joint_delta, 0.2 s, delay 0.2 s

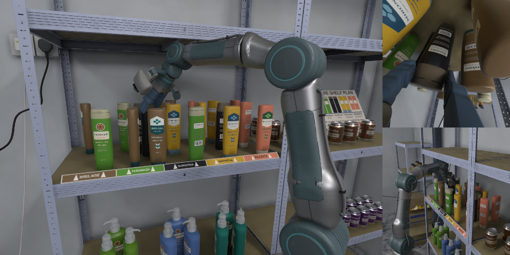R joints -29 7 83 17 53 -24, 538 349 1221, 41 50 -76, -75 66 3, 64. Torso joints 43. Base. Camera -295 408 1333, 93 -28 -22, -29 -96 1

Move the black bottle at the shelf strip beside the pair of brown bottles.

R545512483604571302490 B500500500
